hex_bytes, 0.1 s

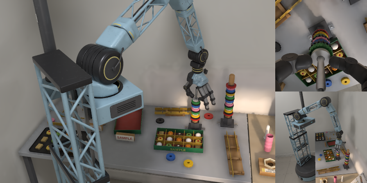R 280 1034 1612, 0 100 -1, 72 -1 -69, 29, tips 0 -28 158, 30 96 176, 0 24 160, -30 94 176. Base. Camera 2009, -3 51 86, 100 6 0

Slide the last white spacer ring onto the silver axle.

7FE7FF7F7800800800CC4800800800800800800800800800800800800800800800
